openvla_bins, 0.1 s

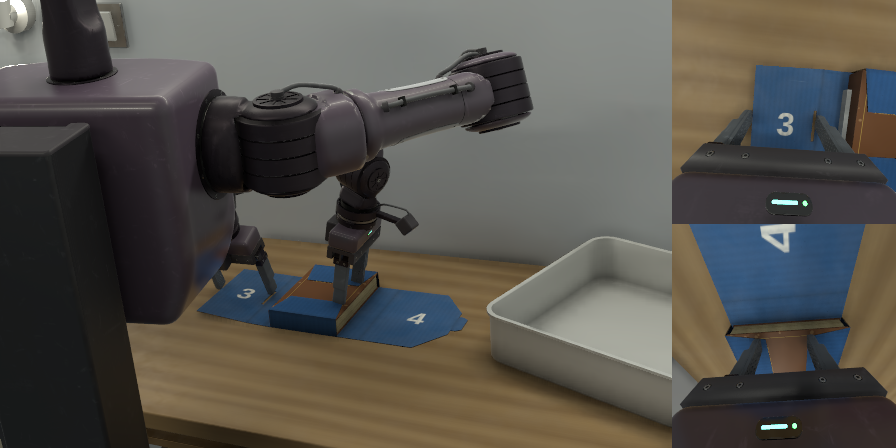R 21 100 1698, -9 87 48, -41 40 -82, 65. L -157 102 1792, 25 73 64, 90 6 -42, 92. Base. Camera 802, -9 -92 -39

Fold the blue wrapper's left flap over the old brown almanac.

128 128 128 128 128 128 150 126 129 130 128 128 128 210 128 128 128
